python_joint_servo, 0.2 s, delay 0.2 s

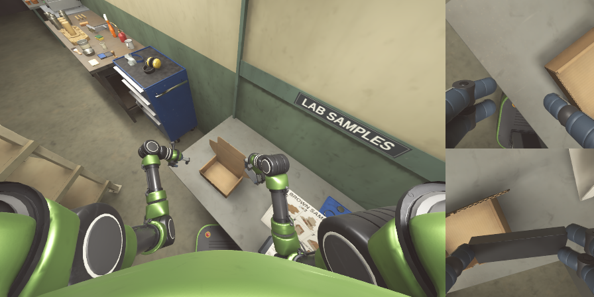R joints -9 -15 136 14 -84 160, 388 -150 307, -1 -2 -100, -85 -52 2, 81, tips 0 -51 145, 12 50 147, -12 43 147. L joints 17 1 103 47 -103 87, 490 245 220, 15 -8 -99, 7 -99 10, 44, tips 0 31 146, 12 -30 146, -12 -30 147. Torso joints 817. Base. Head 0 58. Camera 101 0 1008, 53 0 -85, 0 -100 0
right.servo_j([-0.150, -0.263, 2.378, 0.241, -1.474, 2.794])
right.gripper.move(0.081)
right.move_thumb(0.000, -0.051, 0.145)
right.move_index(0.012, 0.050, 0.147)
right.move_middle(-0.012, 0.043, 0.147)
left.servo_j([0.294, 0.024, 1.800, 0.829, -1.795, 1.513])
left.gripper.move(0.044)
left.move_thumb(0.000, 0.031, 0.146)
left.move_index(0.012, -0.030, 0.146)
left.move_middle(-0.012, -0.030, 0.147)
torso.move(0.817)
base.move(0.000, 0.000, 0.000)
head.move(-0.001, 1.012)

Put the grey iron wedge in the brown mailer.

right.servo_j([-0.481, -0.172, 2.182, 0.153, -1.334, 2.923])
right.gripper.move(0.066)
right.move_thumb(0.000, -0.035, 0.145)
right.move_index(0.012, 0.033, 0.146)
right.move_middle(-0.012, 0.036, 0.147)
left.servo_j([0.295, 0.024, 1.800, 0.829, -1.795, 1.513])
left.move_index(0.012, -0.029, 0.147)
left.move_middle(-0.012, -0.030, 0.146)
